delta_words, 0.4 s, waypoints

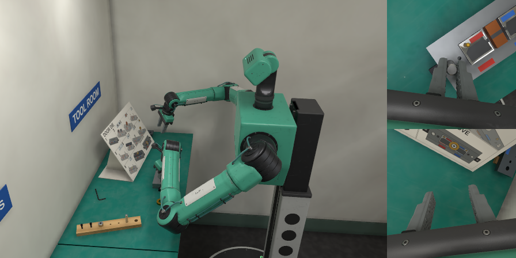R -164 918 1756, -31 93 19, -44 -32 84, 48. L -133 999 1398, -25 93 27, 73 0 68, 14. Base. Camera 1071, 1 46 89, 100 -3 0

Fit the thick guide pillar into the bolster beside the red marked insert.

R right 0 L down 6 close 13 B500500500
